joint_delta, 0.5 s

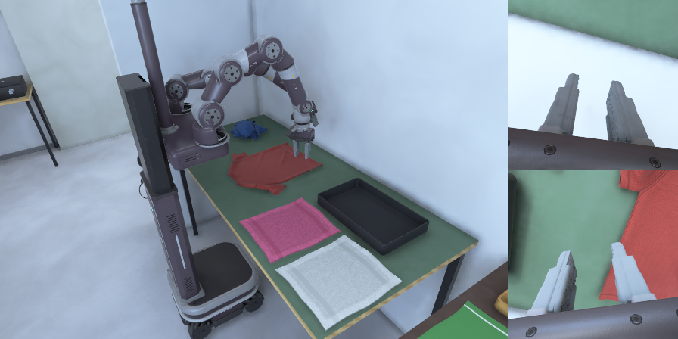R joints 7 34 25 98 -1 23 -36, 440 -237 945, 0 0 -100, -50 87 0, 40. L joints -22 80 -17 66 153 -29 -131, 676 -6 953, 47 5 -88, -10 100 0, 32. Torso joints 798. Base. Camera -289 -1240 1629, 38 77 -52, 87 -48 -7

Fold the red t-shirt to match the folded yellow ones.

R496498500502496500508500 L503496501507500505499500 B499529455
